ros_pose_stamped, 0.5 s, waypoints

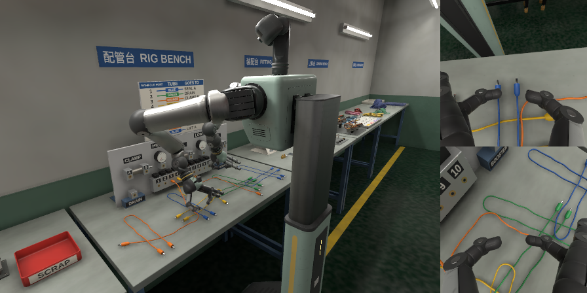R 450 -72 101, 19 -45 -87, -80 -59 13, 37, tips 0 -28 129, 23 102 130, 0 27 130, -23 103 129. L 269 237 56, -65 -5 -76, 10 98 -15, 36, tips 0 28 129, 23 -103 129, 0 -26 130, -23 -102 129. Base. Camera -454 863 637, 67 -68 -29, -72 -70 -2
right_pose: {position: {x: 0.4498, y: -0.0719, z: 0.1005}, orientation: {x: 0.871, y: -0.420, z: 0.193, w: 0.168}}
right_gripper: {position: 0.0371}
right_thumb: {thumb_x: 0.0000, thumb_y: -0.0283, thumb_z: 0.1293}
right_index: {index_x: 0.0230, index_y: 0.1022, index_z: 0.1295}
right_middle: {middle_x: 0.0000, middle_y: 0.0266, middle_z: 0.1304}
right_ring: {ring_x: -0.0230, ring_y: 0.1030, ring_z: 0.1288}
left_pose: {position: {x: 0.2688, y: 0.2370, z: 0.0562}, orientation: {x: -0.075, y: -0.936, z: 0.054, w: 0.341}}
left_gripper: {position: 0.0362}
left_thumb: {thumb_x: 0.0000, thumb_y: 0.0277, thumb_z: 0.1290}
left_index: {index_x: 0.0230, index_y: -0.1031, index_z: 0.1286}
left_middle: {middle_x: 0.0000, middle_y: -0.0262, middle_z: 0.1305}
left_ring: {ring_x: -0.0230, ring_y: -0.1024, ring_z: 0.1292}
base: {forward: 0.0000, left: 0.0000, turn_left: 0.000}

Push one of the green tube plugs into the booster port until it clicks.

right_pose: {position: {x: 0.3771, y: -0.1980, z: 0.0705}, orientation: {x: 0.707, y: -0.615, z: 0.169, w: 0.307}}
right_thumb: {thumb_x: 0.0000, thumb_y: -0.0288, thumb_z: 0.1291}
right_index: {index_x: 0.0230, index_y: 0.1017, index_z: 0.1298}
right_middle: {middle_x: 0.0000, middle_y: 0.0273, middle_z: 0.1306}
right_ring: {ring_x: -0.0230, ring_y: 0.1030, ring_z: 0.1289}
left_pose: {position: {x: 0.2589, y: 0.2358, z: 0.0282}, orientation: {x: -0.036, y: -0.932, z: 0.052, w: 0.358}}
left_gripper: {position: 0.0365}
left_thumb: {thumb_x: 0.0000, thumb_y: 0.0276, thumb_z: 0.1291}
left_index: {index_x: 0.0230, index_y: -0.1032, index_z: 0.1283}
left_middle: {middle_x: 0.0000, middle_y: -0.0260, middle_z: 0.1304}
left_ring: {ring_x: -0.0230, ring_y: -0.1020, ring_z: 0.1297}
base: {forward: 0.0006, left: 0.0003, turn_left: 0.000}
